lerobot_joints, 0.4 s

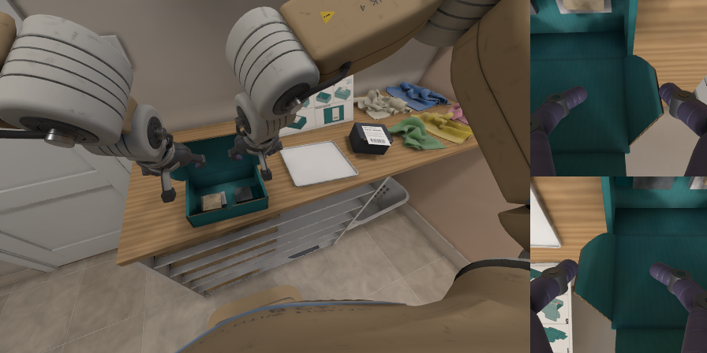R joints 127 3 -109 110 -72 -5 108, 451 -91 157, 55 -2 -84, 4 100 1, 67, tips 0 -46 144, 0 38 146. L joints 128 4 -111 110 -70 -4 107, 452 92 157, 54 1 -84, -2 100 0, 67, tips 0 46 145, 0 -38 146. Torso joints 465. Base. Camera 100 -22 481, 63 -18 -76, -28 -96 0
{"right_j1.pos": 126.8, "right_j2.pos": 3.4, "right_j3.pos": -109.4, "right_j4.pos": 110.2, "right_j5.pos": -72.3, "right_j6.pos": -4.7, "right_j7.pos": 107.9, "right_grip.pos": 53, "right_thumb_x.pos": 0.0, "right_thumb_y.pos": -45.6, "right_thumb_z.pos": 144.5, "right_index_x.pos": 0.0, "right_index_y.pos": 37.5, "right_index_z.pos": 146.5, "left_j1.pos": 127.7, "left_j2.pos": 3.7, "left_j3.pos": -110.8, "left_j4.pos": 110.4, "left_j5.pos": -70.1, "left_j6.pos": -4.2, "left_j7.pos": 106.6, "left_grip.pos": 53, "left_thumb_x.pos": 0.0, "left_thumb_y.pos": 46.0, "left_thumb_z.pos": 144.9, "left_index_x.pos": 0.0, "left_index_y.pos": -37.6, "left_index_z.pos": 146.2, "t1.pos": 465.1, "forward.pos": 0.0, "left.pos": 0.0, "turn_left.pos": 0.0}

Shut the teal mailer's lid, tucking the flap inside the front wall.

{"right_j1.pos": 131.1, "right_j2.pos": 18.6, "right_j3.pos": -105.8, "right_j4.pos": 120.7, "right_j5.pos": -66.7, "right_j6.pos": -2.2, "right_j7.pos": 105.9, "right_grip.pos": 47, "right_thumb_x.pos": 0.0, "right_thumb_y.pos": -38.4, "right_thumb_z.pos": 145.9, "right_index_x.pos": 0.0, "right_index_y.pos": 38.0, "right_index_z.pos": 146.5, "left_j1.pos": 130.9, "left_j2.pos": 19.3, "left_j3.pos": -105.9, "left_j4.pos": 120.6, "left_j5.pos": -66.3, "left_j6.pos": -2.2, "left_j7.pos": 103.8, "left_grip.pos": 48, "left_thumb_x.pos": 0.0, "left_thumb_y.pos": 38.6, "left_thumb_z.pos": 145.9, "left_index_x.pos": 0.0, "left_index_y.pos": -38.2, "left_index_z.pos": 146.2, "t1.pos": 465.9, "forward.pos": 0.0, "left.pos": 0.0, "turn_left.pos": 0.0}
